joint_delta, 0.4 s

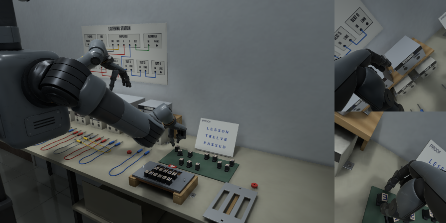R joints 45 22 -55 64 17 -58 64, 704 -103 60, -1 0 -100, 99 -15 -1, 14, tips 17 25 124, 25 67 125, 6 44 74, -13 40 67. L joints 40 46 -27 121 38 -98 51, 584 169 345, 0 0 -100, -100 0 0, 96, tips 17 13 122, 29 -106 123, 6 -107 125, -18 -107 121. Torso joints 725. Base. Camera -225 -776 607, 75 59 -31, 61 -79 -1

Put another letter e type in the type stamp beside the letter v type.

R500497499491496508503500t500500500i500500500m500500500r500500500 L500500500500500500500500 B500500500
